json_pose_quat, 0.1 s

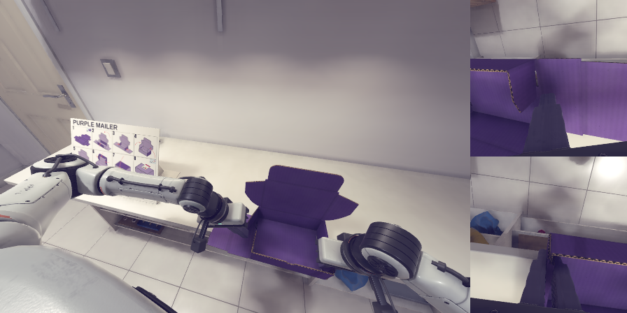R 412 -120 30, 23 5 -97, -20 98 0, 8. L 386 122 42, 30 -34 -89, -20 89 -41, 0. Base. Head 26 38. Camera 148 38 551, 71 35 -62, 44 -90 0
{"right": {"position": [0.412, -0.120, 0.030], "rotation": [0.119, -0.101, 0.988, 0.013], "gripper": 0.008}, "left": {"position": [0.386, 0.122, 0.042], "rotation": [0.127, -0.132, 0.964, -0.194], "gripper": 0.000}, "base": [0.000, 0.000, 0.000], "head": [0.454, 0.665]}

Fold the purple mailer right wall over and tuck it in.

{"right": {"rotation": [0.120, -0.101, 0.988, 0.014], "gripper": 0.005}, "left": {"position": [0.407, 0.145, 0.042], "rotation": [0.201, -0.145, 0.952, -0.181]}}
